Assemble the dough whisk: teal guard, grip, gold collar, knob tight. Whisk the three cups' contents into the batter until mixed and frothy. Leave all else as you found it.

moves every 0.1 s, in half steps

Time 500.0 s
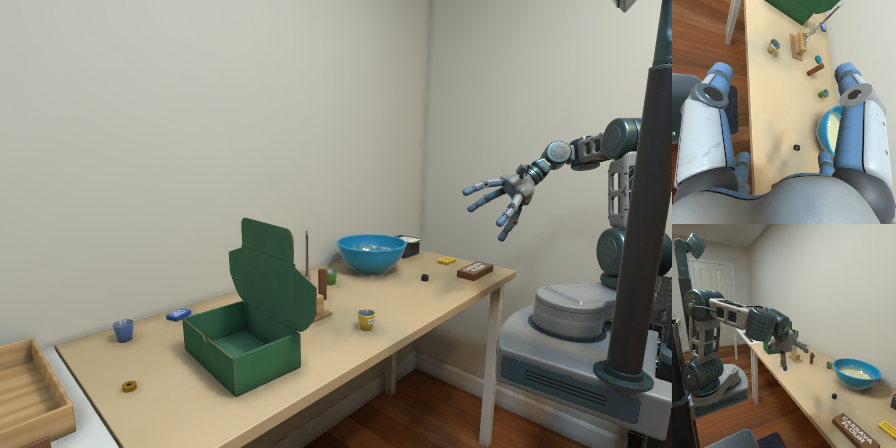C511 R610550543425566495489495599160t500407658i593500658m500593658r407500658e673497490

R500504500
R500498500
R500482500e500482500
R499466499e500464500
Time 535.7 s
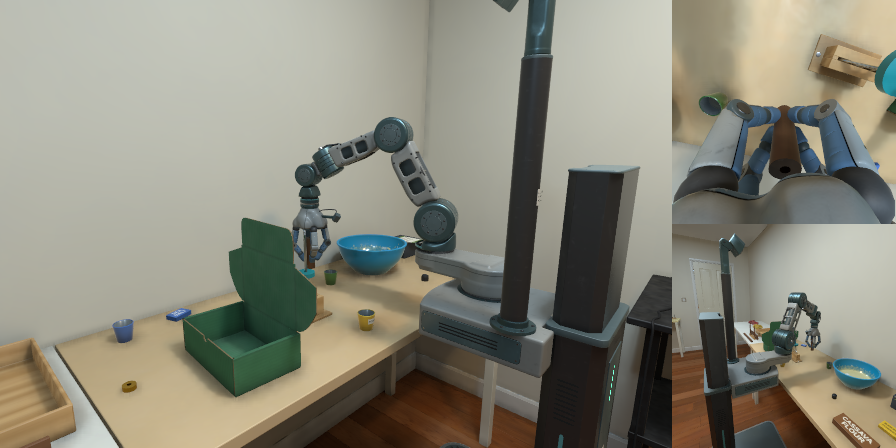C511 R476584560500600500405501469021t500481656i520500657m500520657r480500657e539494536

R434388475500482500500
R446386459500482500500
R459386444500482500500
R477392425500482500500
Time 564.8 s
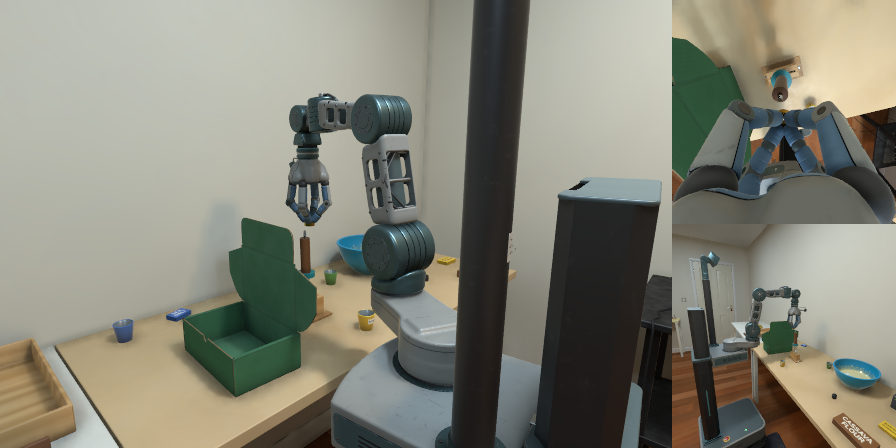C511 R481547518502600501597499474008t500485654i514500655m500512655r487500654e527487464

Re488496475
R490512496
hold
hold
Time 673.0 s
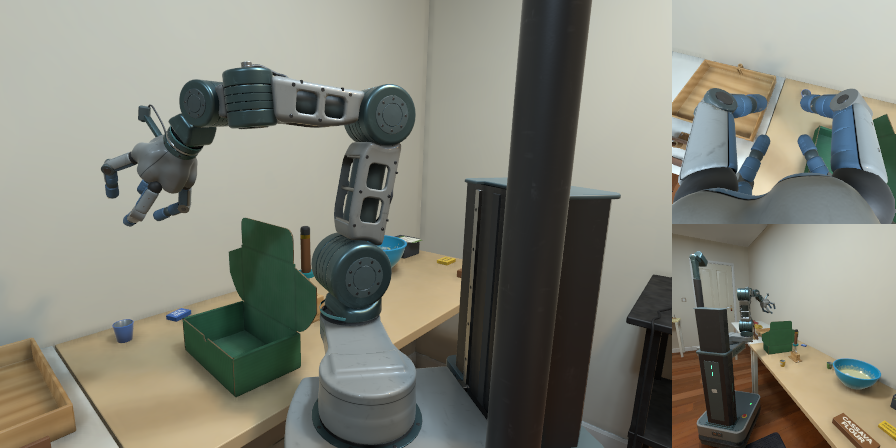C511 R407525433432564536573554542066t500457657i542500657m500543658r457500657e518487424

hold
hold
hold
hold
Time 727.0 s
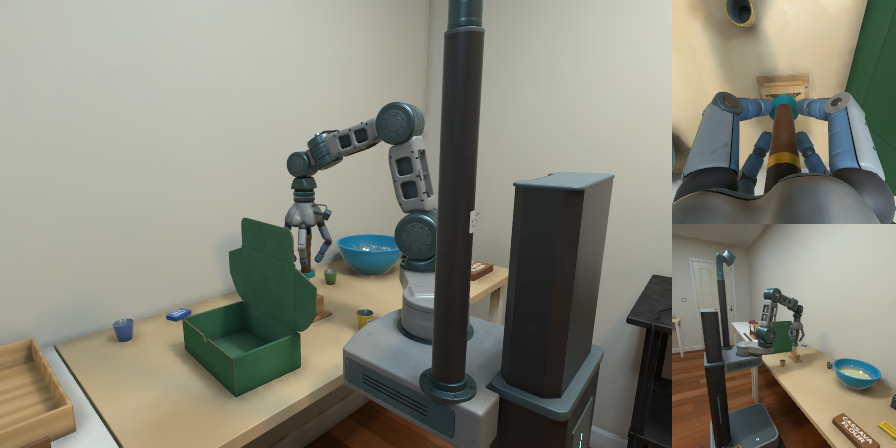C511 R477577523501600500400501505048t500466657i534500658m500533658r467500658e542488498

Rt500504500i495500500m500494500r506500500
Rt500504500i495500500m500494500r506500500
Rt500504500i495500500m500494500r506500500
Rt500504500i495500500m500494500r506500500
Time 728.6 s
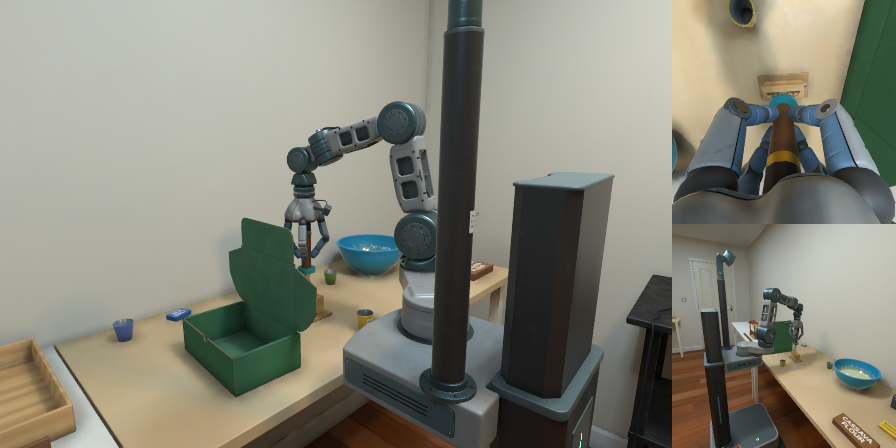C511 R477572523500600500400500504020t500478656i521500657m500518657r482500657e543487497

R501436501
R501432501
R500438503
R502454504
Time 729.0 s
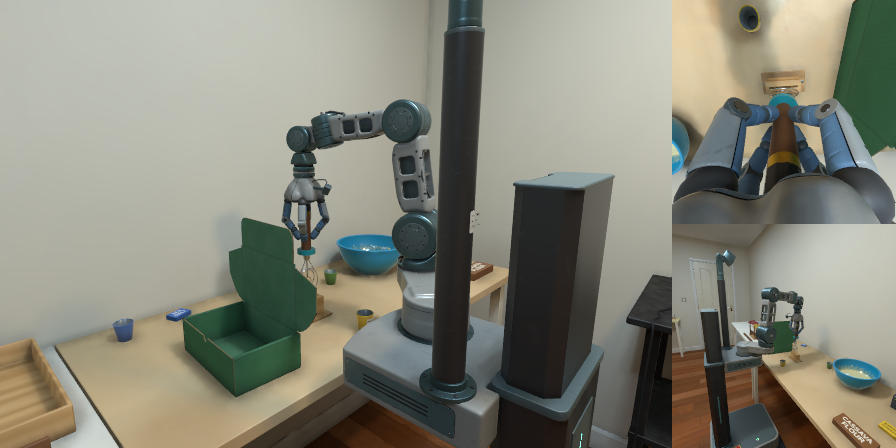C511 R477559523500600500400500505020t500478656i521500657m500518657r482500657e546487495

R502470504
R500486503
hold
hold
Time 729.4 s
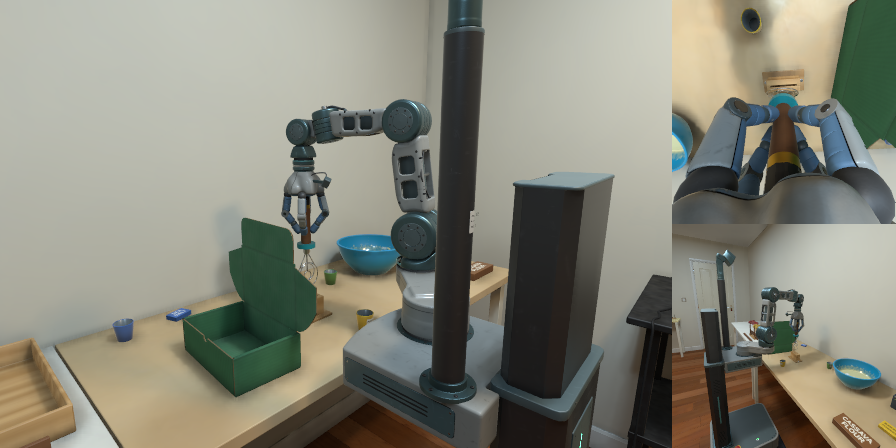C511 R477556523501600500400501505020t500478656i521500657m500518657r482500657e546487495

hold
hold
hold
R502504504
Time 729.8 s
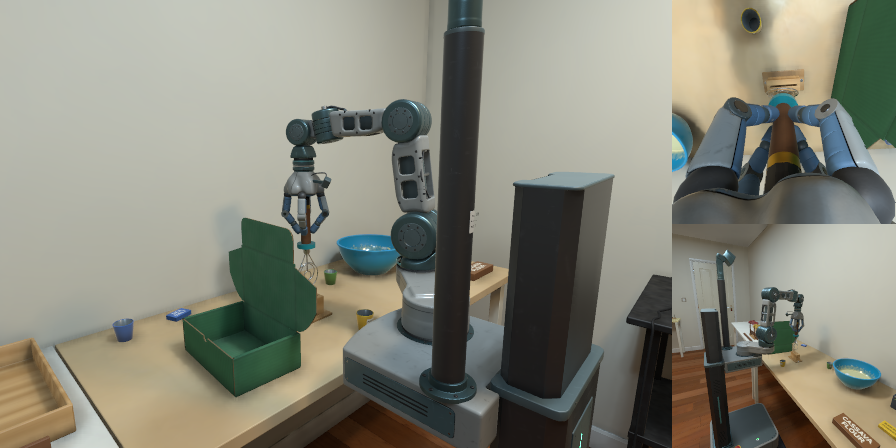C511 R477556523501600500400501505020t500478656i521500657m500518657r482500657e546487495

R502506504
hold
hold
hold
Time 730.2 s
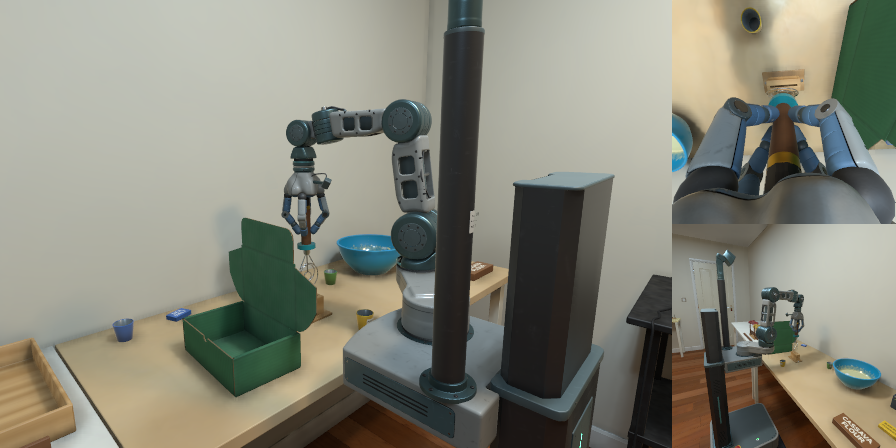C511 R477556523501600500400501505020t500478656i521500657m500518657r482500657e546487495

R514494523500512500500
R529486545500528503500
R548476569503548508500
R562470584508566512500e527500495
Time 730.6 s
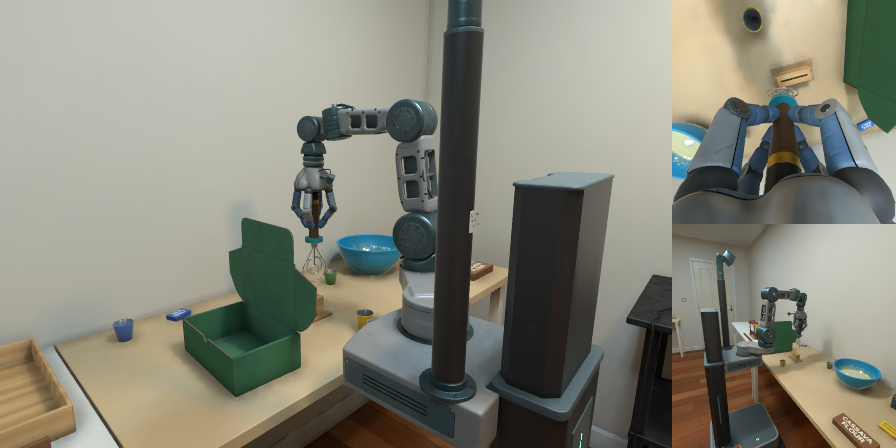C511 R484552533497600502405497530020t500478656i521500657m500518657r482500657e549486495

R569464593511582515500
R572466596509592517500
R569470596508594518500
R567474593509594519500
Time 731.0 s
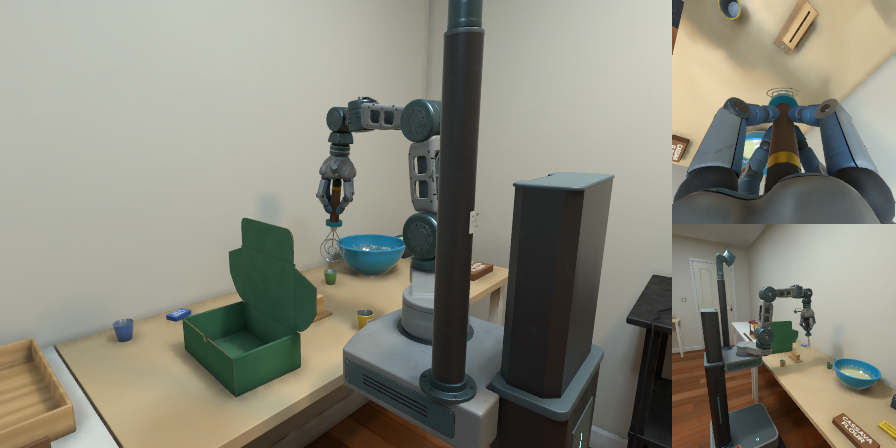C511 R500545553491599514447484583020t500478656i521500657m500518657r482500657e558487495

R568478592510596522500
R568480592510596522500
R571482594508596524500
R570488599510594525500t500521489
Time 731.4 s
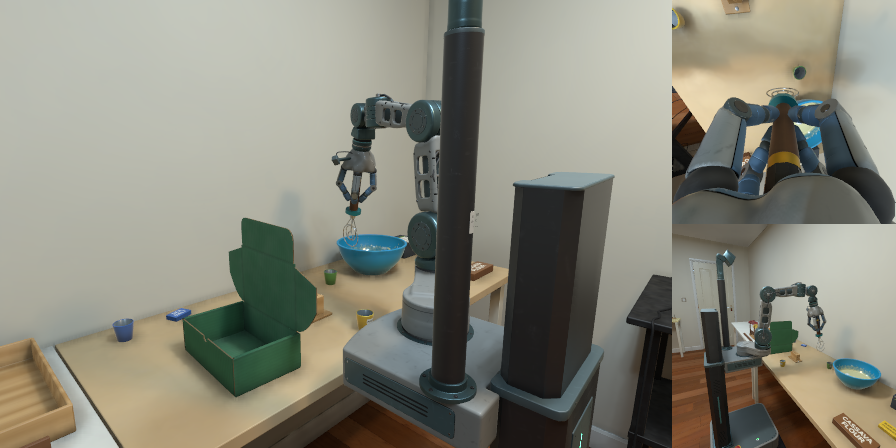C511 R516540573490596527521475595020t500478656i521500657m500518657r482500657e561487497

R567494602510588525500
R564500605510584525500
R563510609510578525500e491504524
R562520608511570524500e490508529
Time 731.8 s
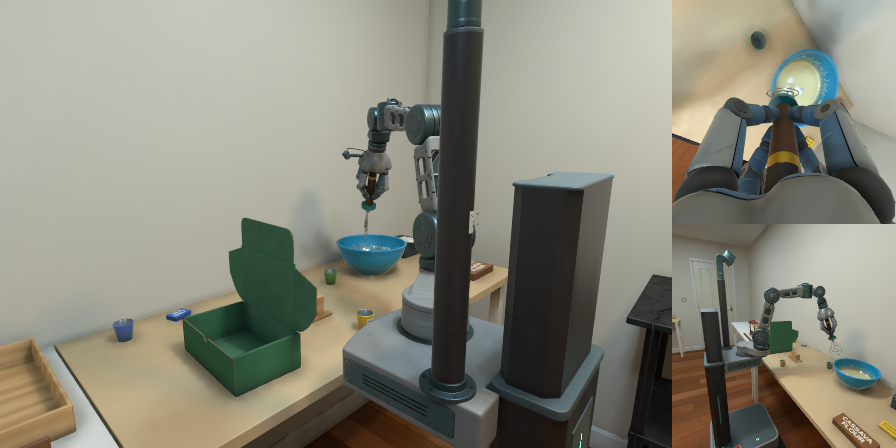C511 R530540594493592538574480564020t500478656i521500657m500518657r482500657e562488505

R552534594509558519500e488506522
R535548575508544515500
R516560545506526508500
R505564518504512504500
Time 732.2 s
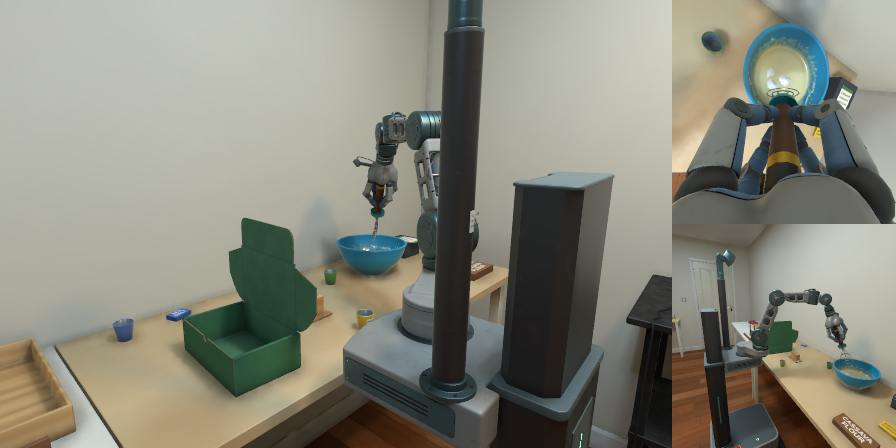C511 R538550607496590543591485539020t500478656i521500657m500518657r482500657e563492514

R497558506
R496546502
R497528503
hold
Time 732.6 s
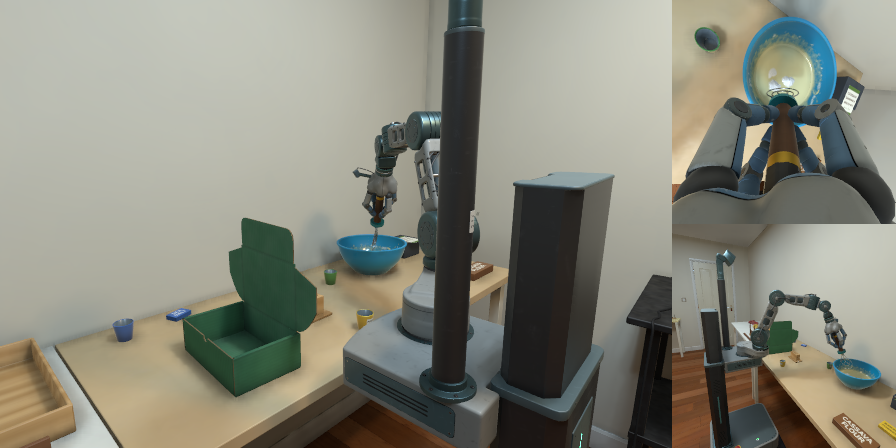C511 R537558607496590544591485539020t500478656i521500657m500518657r482500657e563492514

hold
hold
R499502504
hold
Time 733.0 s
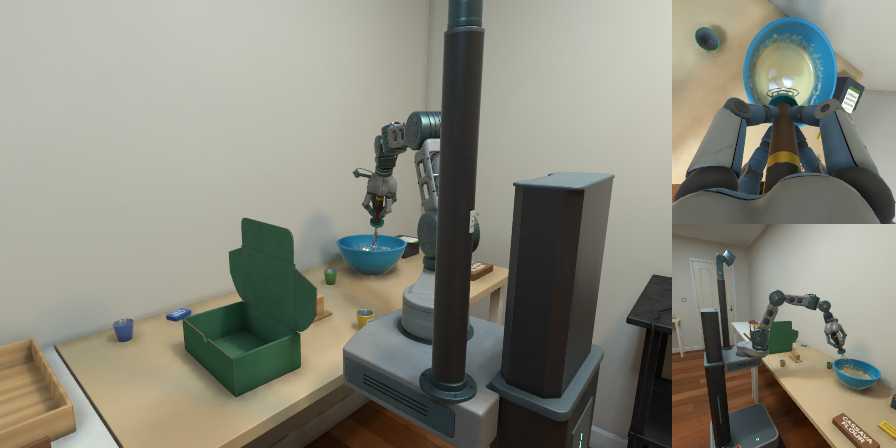C511 R537558607496590544591485539020t500478656i521500657m500518657r482500657e563492514

hold
R499500504
hold
hold
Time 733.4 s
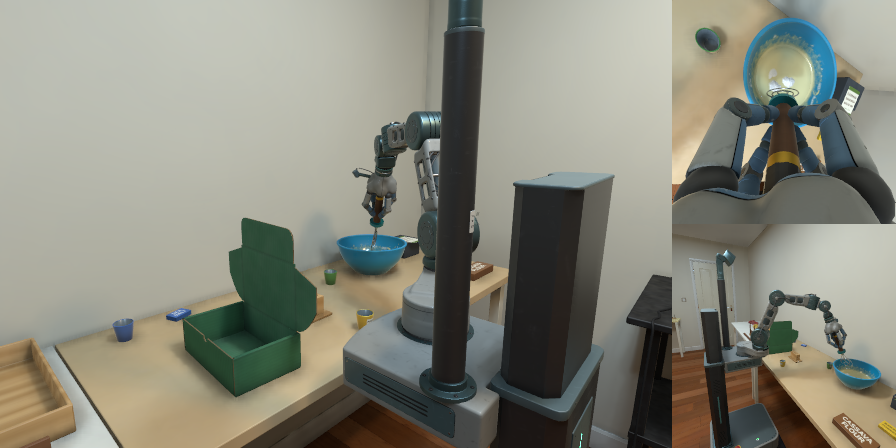C511 R537558607496590544591485539020t500478656i521500657m500518657r482500657e562492514

hold
R498516517499500499500
R496534531497500500500
R494552546494500500500
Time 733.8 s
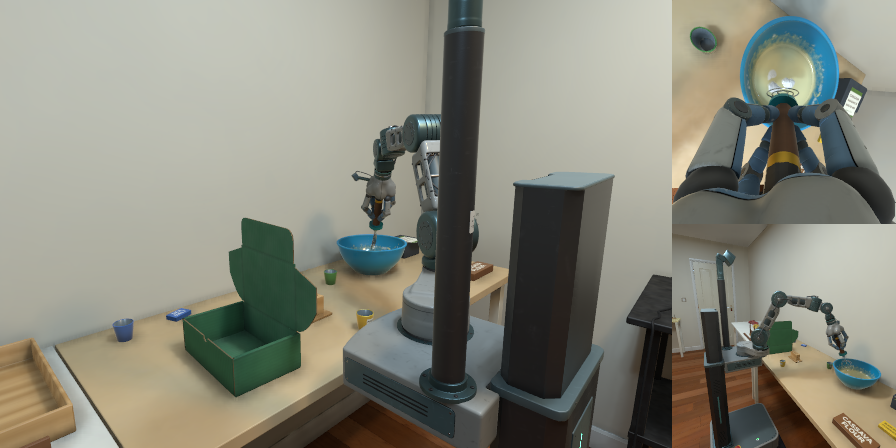C511 R536562610496590543591485539020t500478656i521500657m500518657r482500657e561493517

R494558551494500500500
R495560541496500499500
R495556523496500499500
R495536493490500502500
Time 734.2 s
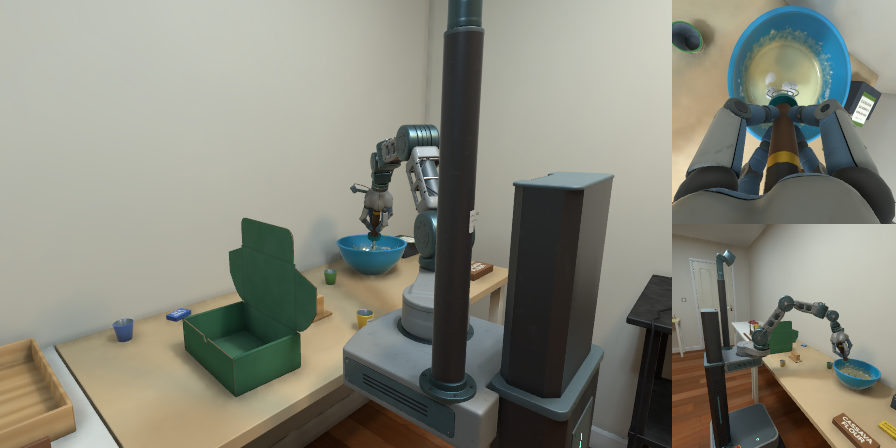C511 R535574616497592539591487540020t500478656i521500657m500518657r482500657e558499527

R496520472486498503500
R508514483491500498500
R519518509502504491500
R515522543515504492500
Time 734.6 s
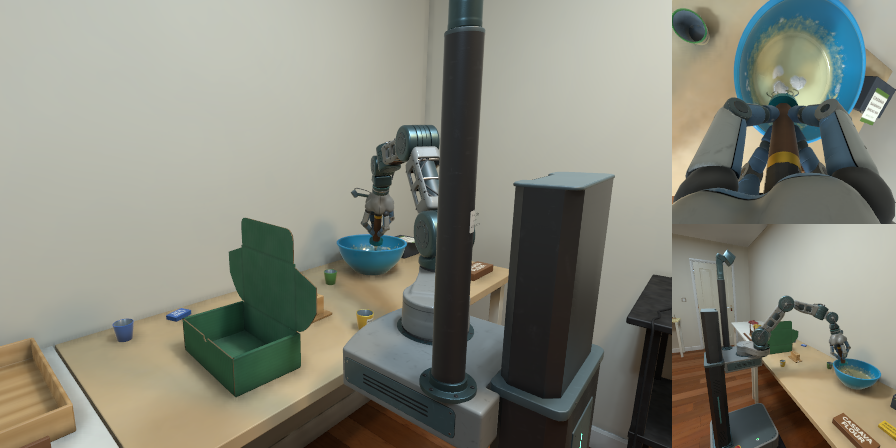C511 R537578614499593536591485539020t500478656i521500657m500518657r482500657e558500528

R504524558521502498500
R488510537513498506500
R473496503501494511500
R475482471489494512500t500520489i465500476m501466476
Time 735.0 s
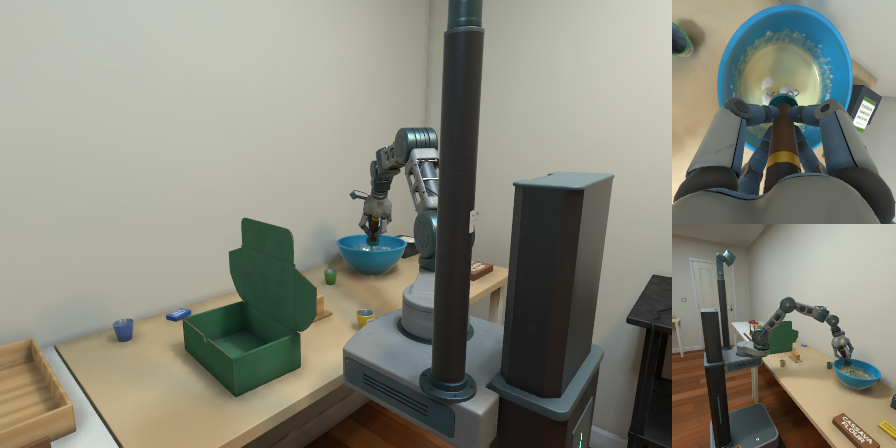C511 R534579619495591542591487540020t500478656i521500657m500518657r482500657e558501530

R484478455482496508500
R500484467485500502500
R512492487493502496500
R520500499497504492500
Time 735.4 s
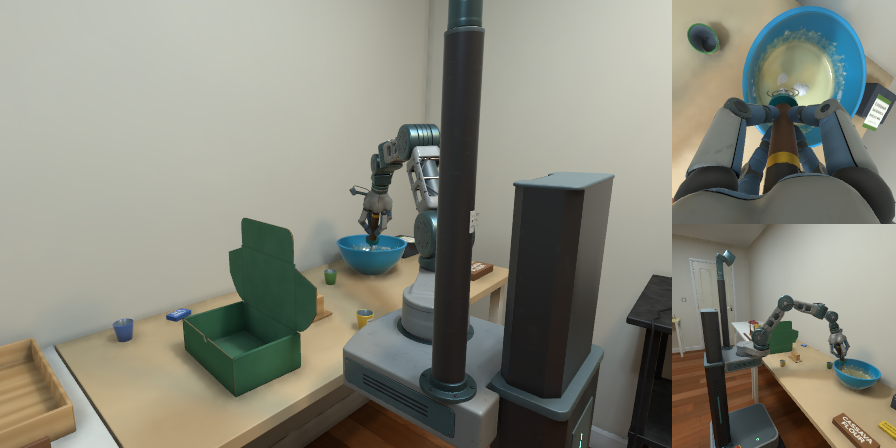C511 R534576612495594534591490541020t500478656i521500657m500518657r482500657e559499527

R524502506499504489500e483488474
R520512532509504490500
R511524553518502495500
R491520543514498502500
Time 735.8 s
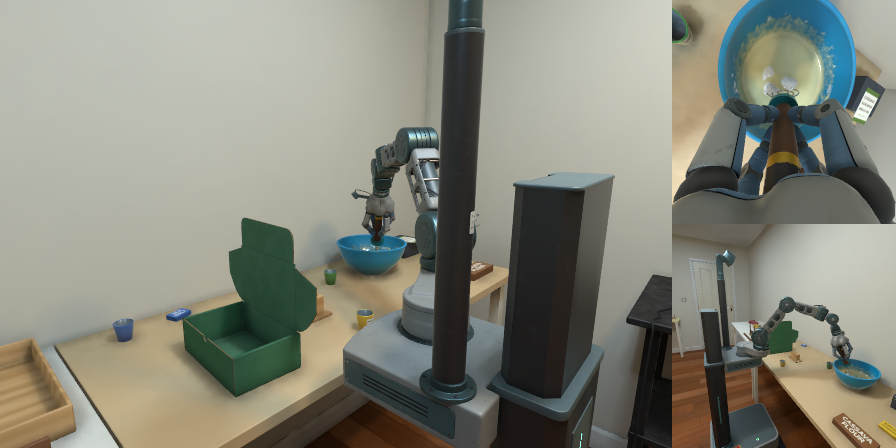C511 R538579619500591541591483538020t500478656i521500657m500518657r482500657e558501529

R475506515505496510500
R471488482494494513500
R479482464486494512500
R494486471487498505500
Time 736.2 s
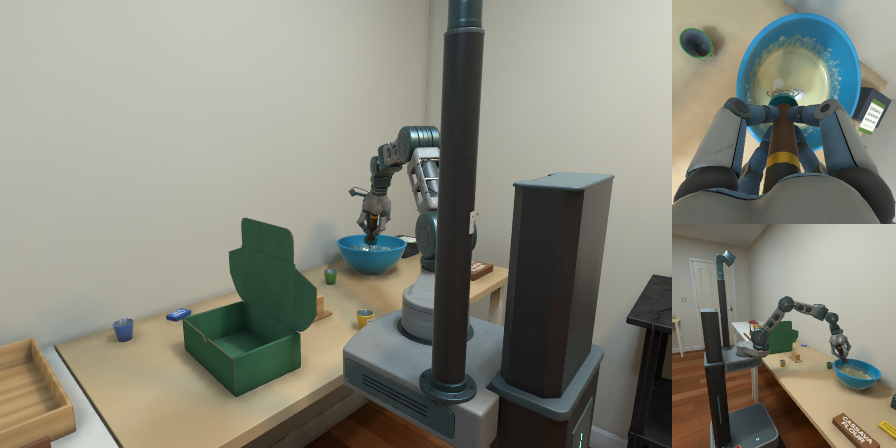C511 R533576614492593537590491542020t500478656i521500657m500518657r482500657e559500528

R508494485491502498500
R517500496495504493500
R520502508501504490500
R522516544515504489500
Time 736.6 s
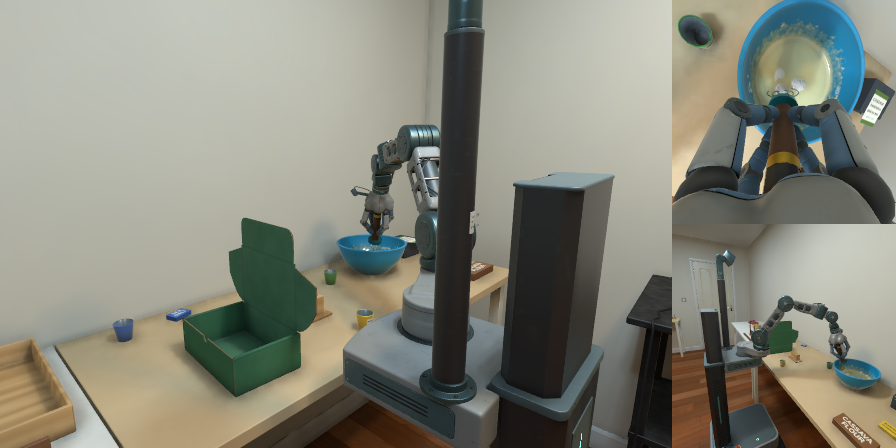C511 R537576614498593536591487540020t500478656i521500657m500518657r482500657e559499527

R518530581528504490500
R502532583527502497500
R484520556519498506500
R470504503501494511500
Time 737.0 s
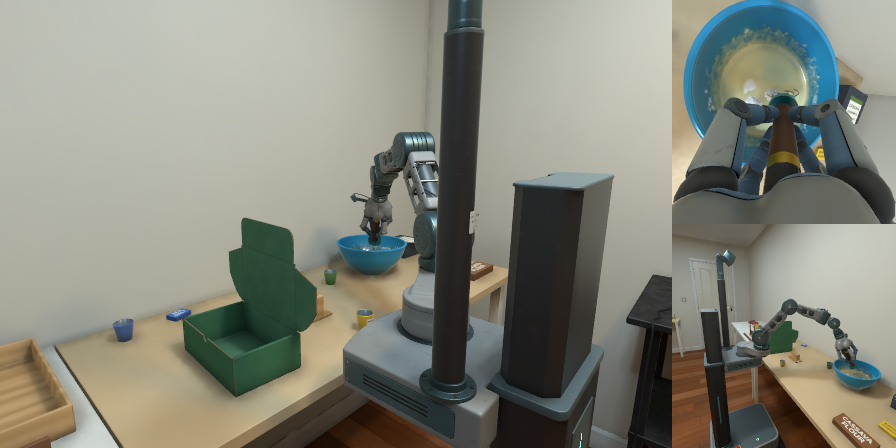C511 R536581627498587550591481537020t500478656i521500657m500518657r482500657e557504532

R470492462485492513500
R482486443478496510500
R502488448479498502500
R519494479491502492500
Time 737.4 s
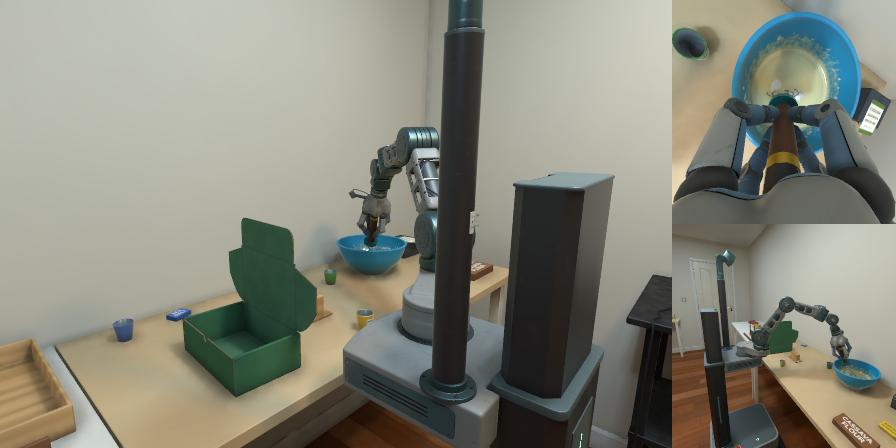C511 R533579616493592538591490541020t500478656i521500657m500518657r482500657e558501529

R532504518505506486500
R529514557518508486500
R523518578525506490500e479506502
R505516569523502499500
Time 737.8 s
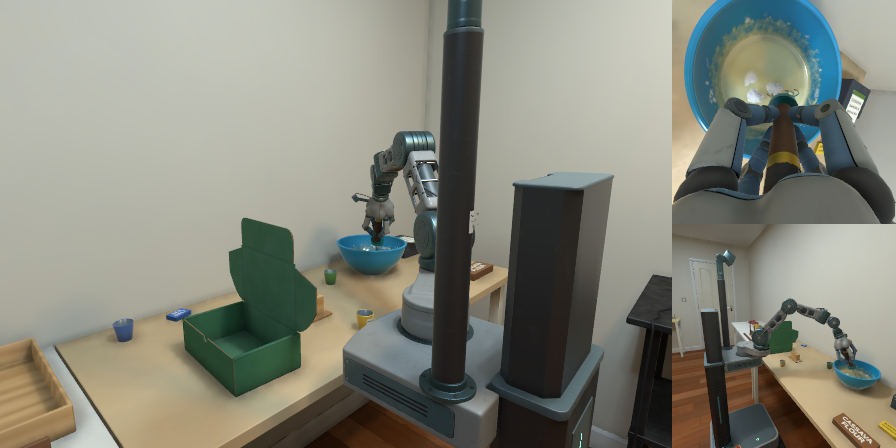C511 R539581627502587549591478535020t500478656i521500657m500518657r482500657e557503532

R485510543514496505500
R467500497499494510500
R466490458485492513500
R480484436476494511500
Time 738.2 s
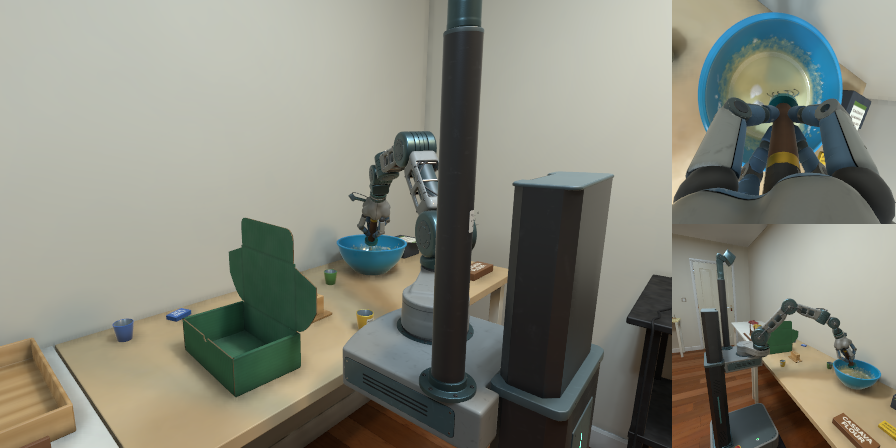C511 R533580623494588547591486539020t500478656i521500657m500518657r482500657e557504532

R497484435475498504500
R515494465484502494500
R527502503498506487500
R535512545513508485500
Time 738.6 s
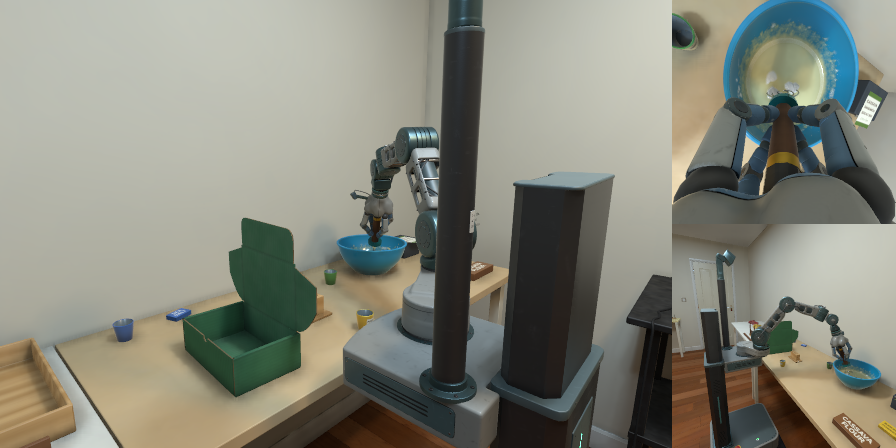C511 R537579618499591541591484538020t500478656i521500657m500518657r482500657e558501529

R527518574524506489500
R510518572522502496500
R488510549516498504500
R459494495499492516500
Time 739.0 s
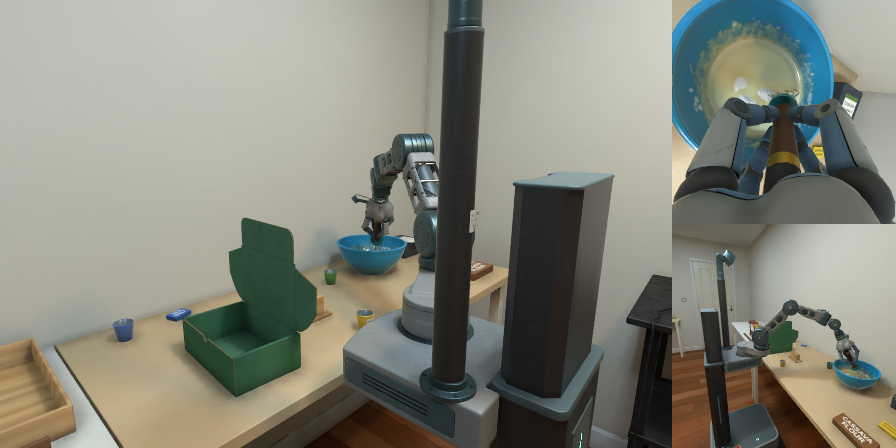C511 R538582630500585552591478535020t500478656i521500657m500518657r482500657e556505534

R442482445481488524500
R460474420473488518500
R482474424472492510500
R502482450479498502500
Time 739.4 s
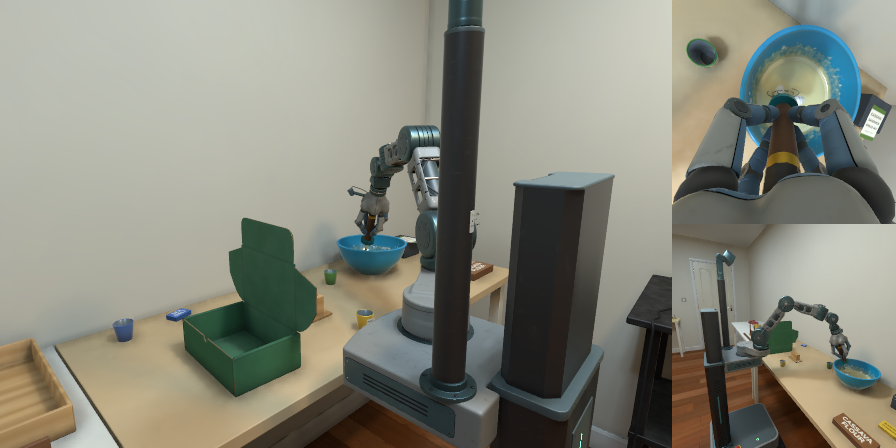C511 R530576614488592537590495543020t500478656i521500657m500518657r482500657e559500528

R515494481488502495500
R519510523505504491500e482492481
R517524556518506492500e478500491
R506528568522504496500
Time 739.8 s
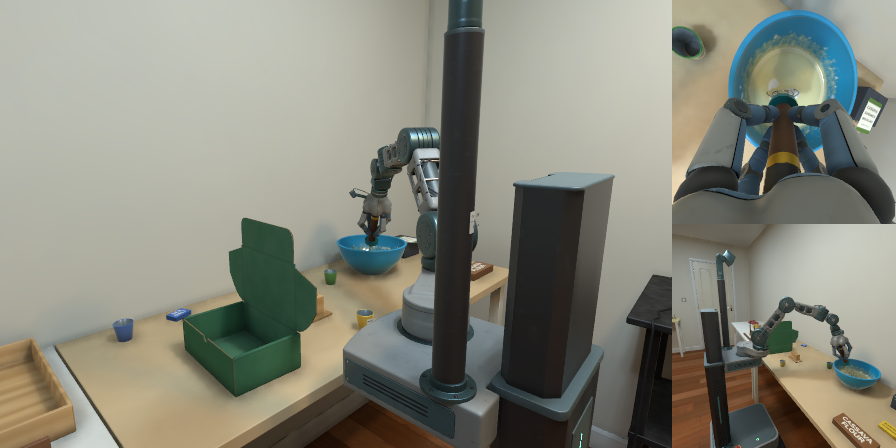C511 R534579619494591542591488540020t500478656i521500657m500518657r482500657e559501529

R491522560520500502500
R475508521506494508500
R469492480492492515500
R482478454483494509500
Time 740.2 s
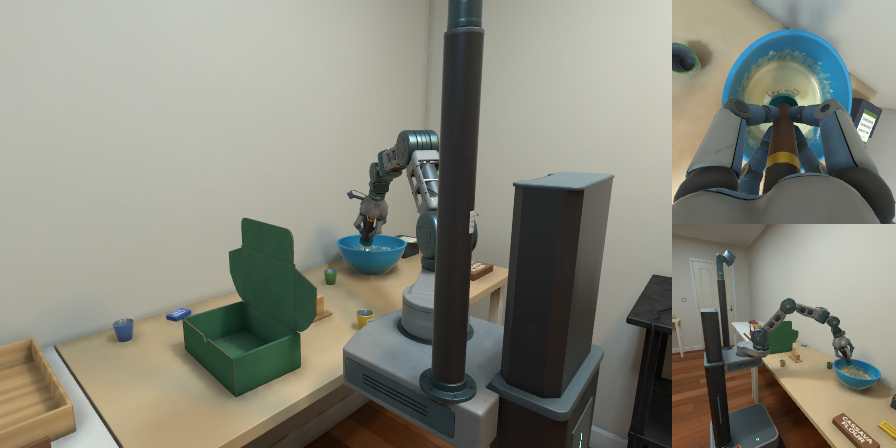C511 R529579620487589543590493543020t500478656i521500657m500518657r482500657e559503531

R503474449480498501500
R515482462484502496500
R518494484493504493500
R516508515502504491500
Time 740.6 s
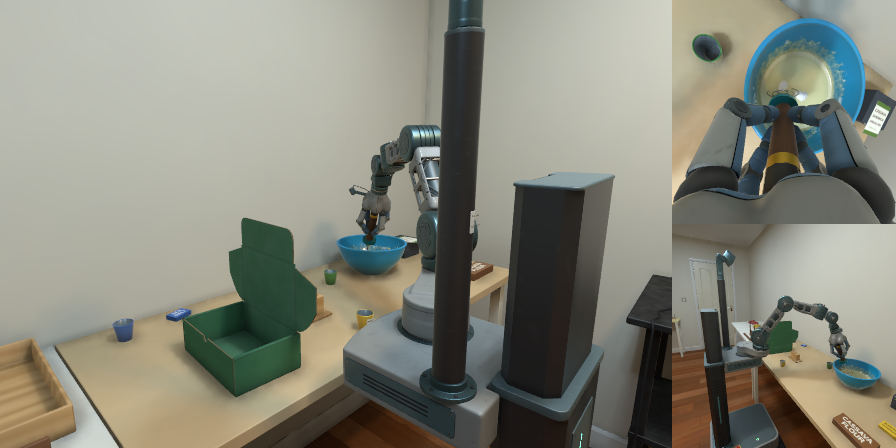C511 R532576613490593536590493542020t500478656i521500657m500518657r482500657e560500527

R512520541512504492500
R506526562520502496500
R496524564521500500500
R480510531509496508500
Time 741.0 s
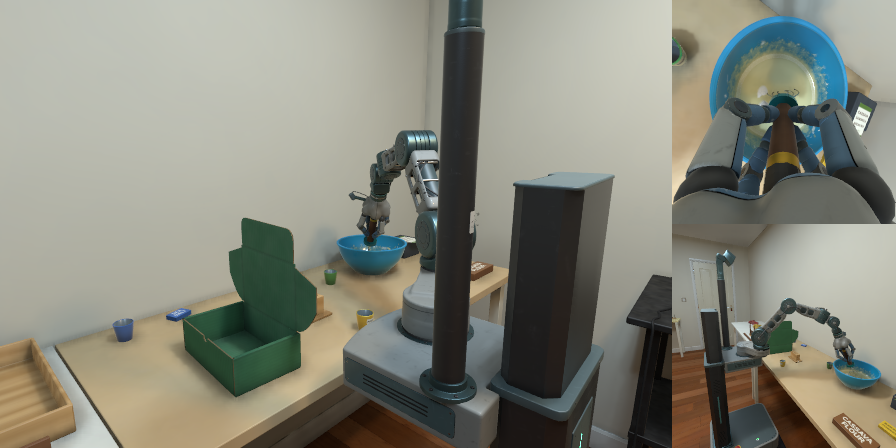C511 R532581624492588547591487540020t500478656i521500657m500518657r482500657e558503531

R474494487495494512500
R495476452483498504500
R521470438477502493500
R531480458482504487500
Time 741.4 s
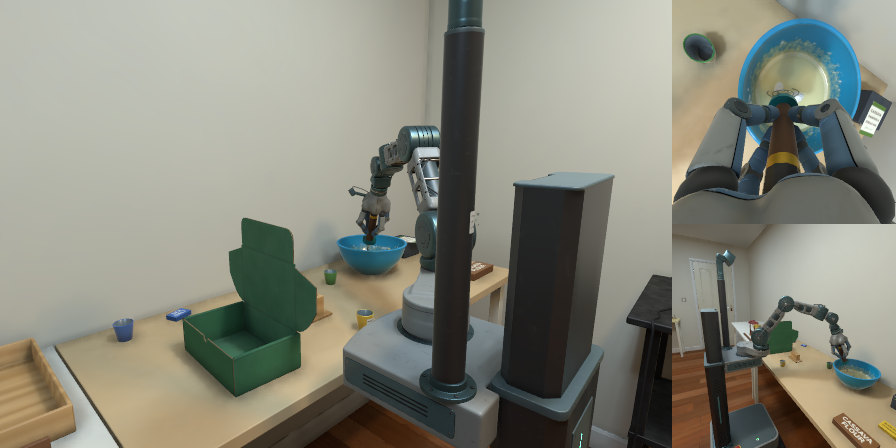C511 R533576614491593536590492542020t500478656i521500657m500518657r482500657e559500528

R529492486491506486500
R517502502497504492500
hold
hold
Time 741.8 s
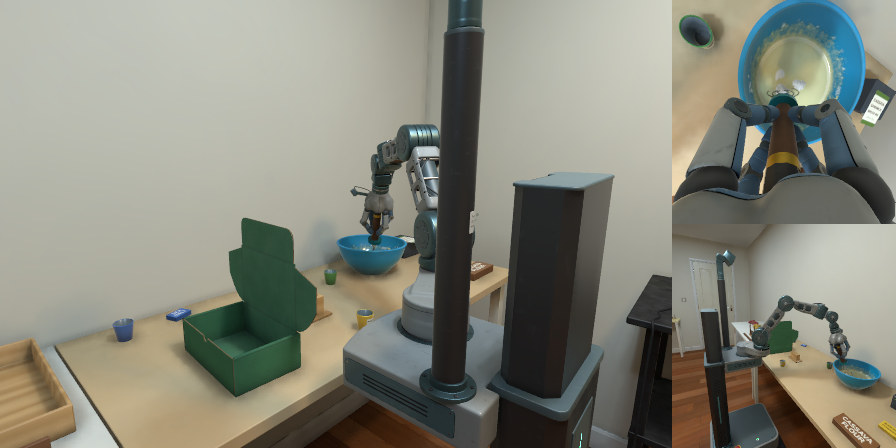C511 R536576613497594535591488540020t500478656i521500657m500518657r482500657e558499527

hold
Rt500520490m501466477r535499475
R504508517504502498500
R510522539513502495500e485496487
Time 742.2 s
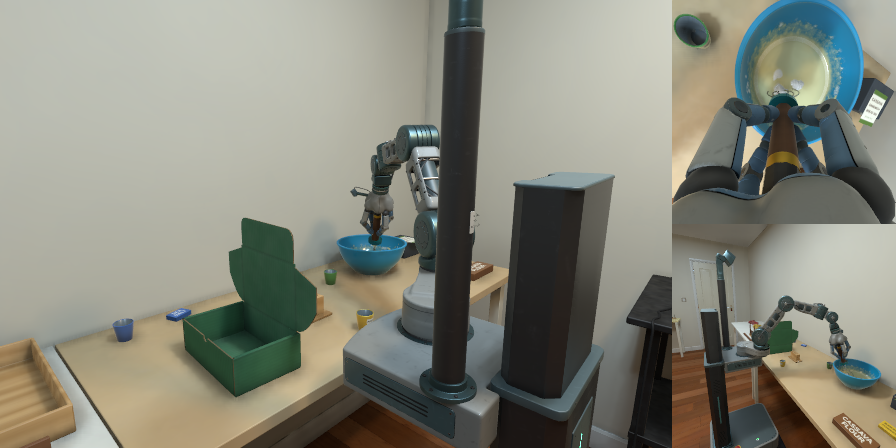C511 R536577615498593537591487539020t500478656i521500657m500518657r482500657e558499527

R494528551517500502500
R460518550518492516500
R445500515507490522500
R463482463487492518500
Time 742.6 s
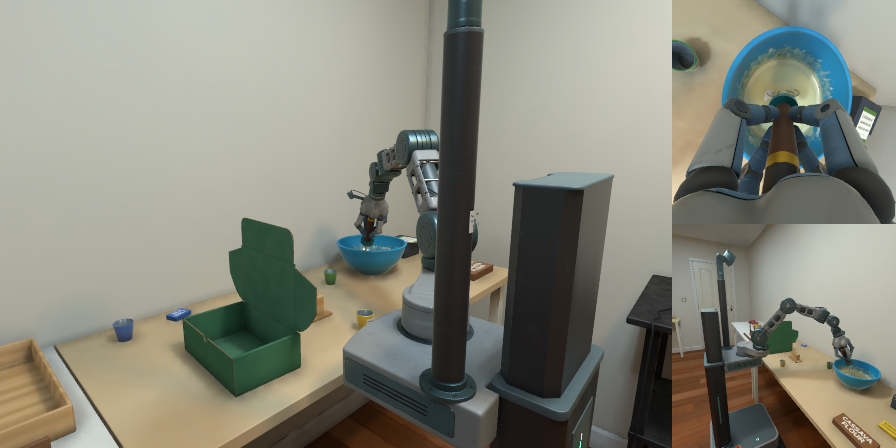C511 R529579620488590543590492542020t500478656i521500657m500518657r482500657e559503530

R500474441478496504500
R536478452480504487500
R556496486490510475500
R560512520503512470500
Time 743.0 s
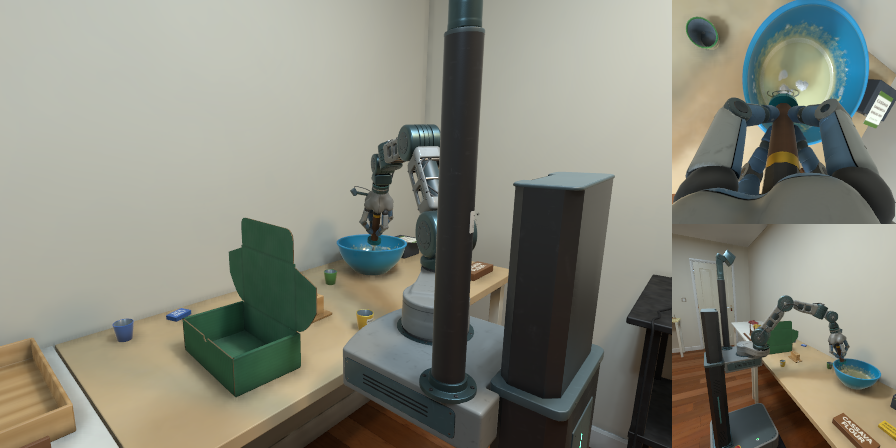C511 R537576612498594534591487540020t500478656i521500657m500518657r482500657e559499527

R543524550516510479500
R505528580528502496500
R464522578528494514500
R429512549517486529500
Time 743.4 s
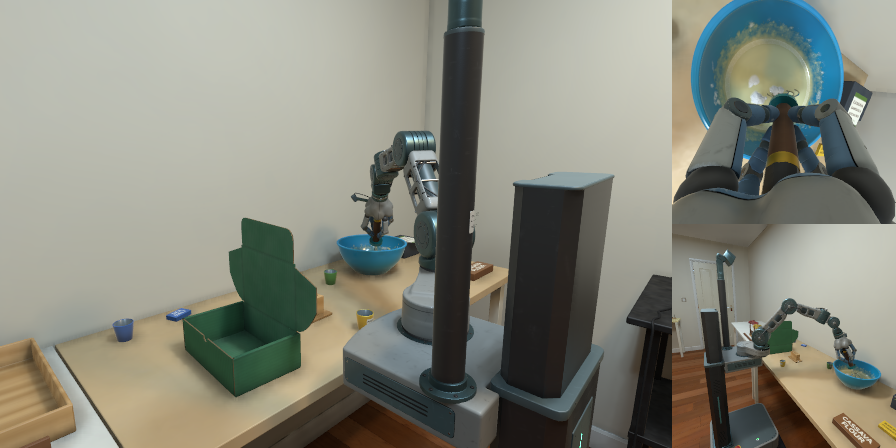C511 R536581626497588548591482537020t500478656i521500657m500518657r482500657e557503532

R425496499500484530500
R447480449483486525500e511468456
R487472428473494508500e510460444
R532474432474502490500
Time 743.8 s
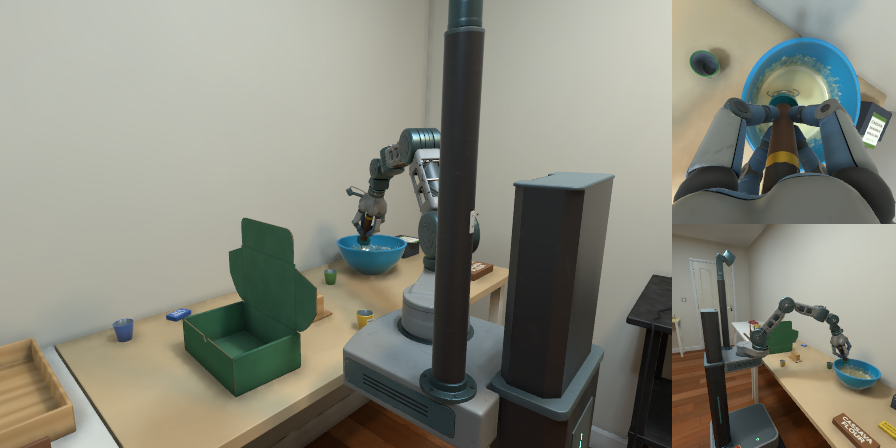C511 R528577615485591537590497544020t500478656i521500657m500518657r482500657e560502529

R557488468483508477500
R566508511500512470500
R551522554517512475500
R520532588531506490500
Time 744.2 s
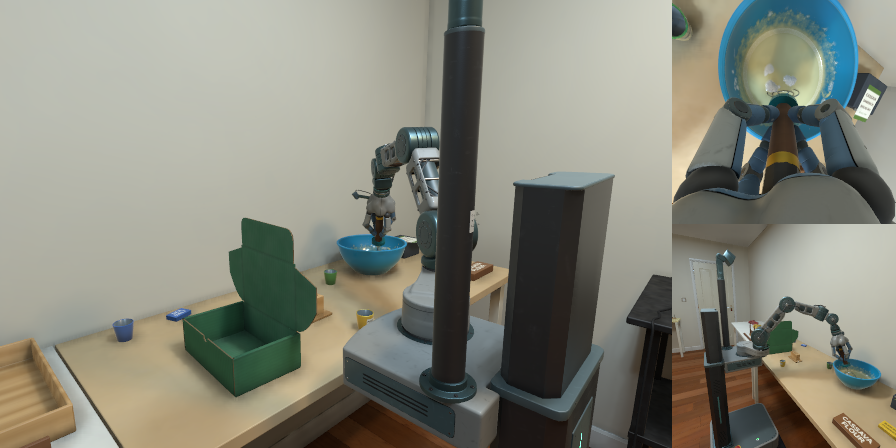C511 R539579619502591541591481537020t500478656i521500657m500518657r482500657e558501529

R477528590531496507500
R441520565521490522500
R426504516504486528500
R435490462487486526500
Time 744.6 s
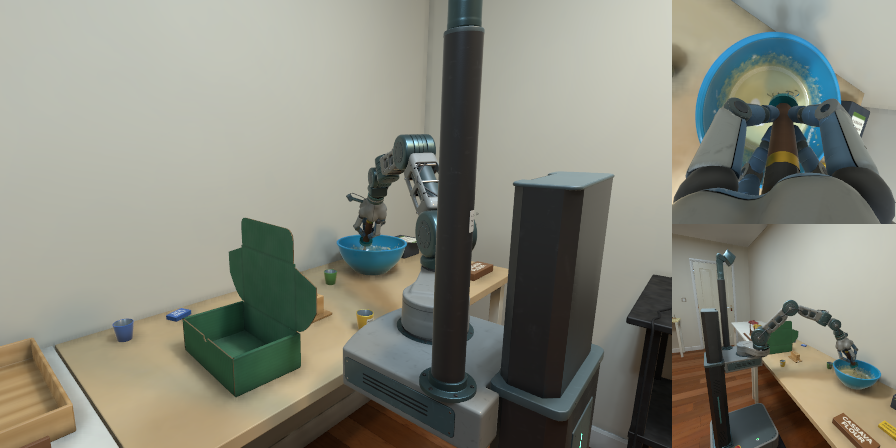C511 R528582628487586549590490541020t500478656i521500657m500517657r482500657e557506534

R476480432477490514500
R522480425471500496500
R557488452479508478500
R575498495494514468500
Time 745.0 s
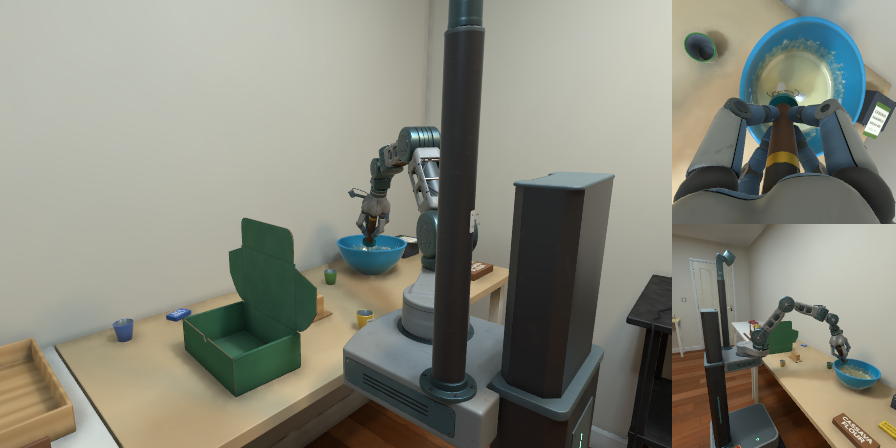C511 R533578615493593537591491541020t500478656i521500657m500518657r482500657e559501529

R566510544513514471500e469494483
R538520583529508483500
R497520589531500501500
R451514572525492517500
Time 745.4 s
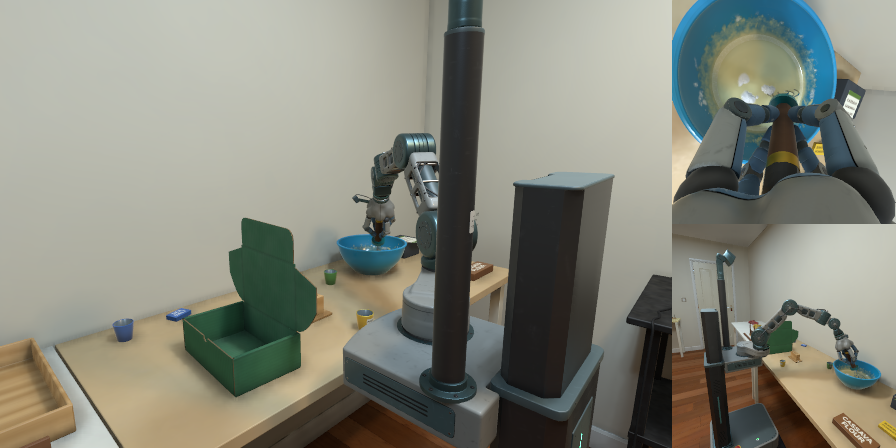C511 R538582629501586552591478535020t500478656i521500657m500517657r482500657e557505533

R429504527510486525500
R431496475490484526500
R466488436477490517500
R511482420472498498500
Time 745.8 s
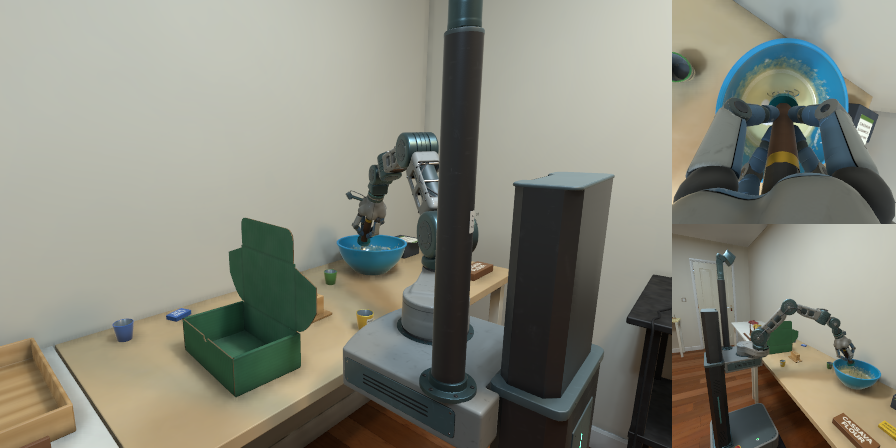C511 R528580622486588545590493543020t500478656i521500657m500517657r482500657e559504532

R550484437476506481500
R575492477489514468500
R572506525504516469500
R550518570522510479500i465499476m501467477r535499475
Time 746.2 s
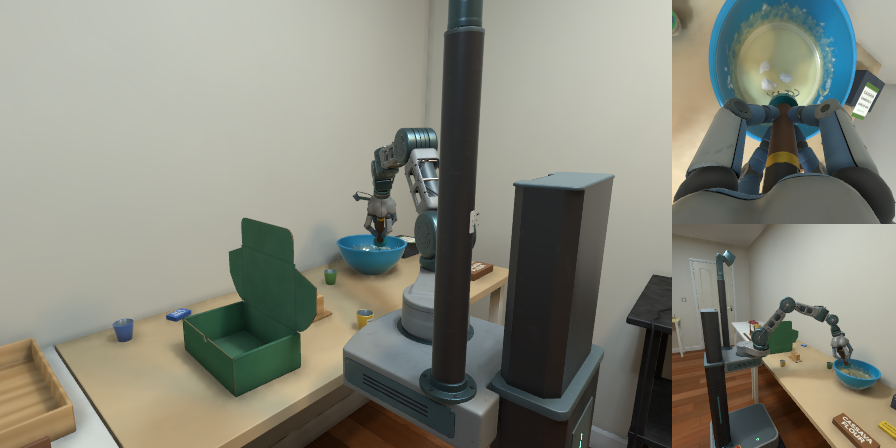C511 R542580620506591542591478535020t500478656i521500657m500517657r482500657e557501529

R511520586529502494500i465499476m501467477r535499475e480512504
R465516577526494513500i465499476m501467477r535499475
R435506536512488525500i465499476m501467477r535499475
R426498484494484527500i465499476m501467477r535499475
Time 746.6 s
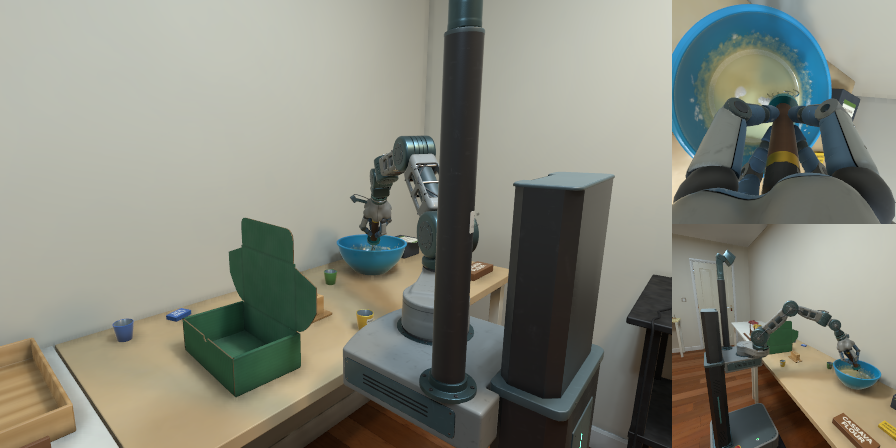C511 R534582631495585553591482537020t500478656i521500657m500517657r482500657e557507534

R451490441478488518500i465499476m501467477r535499475
R495480414469496504500i465499476r535499476
R539480425471504487500i465499476m501467478r535499476
R572490460482512473500i465499476m501467478r535499476
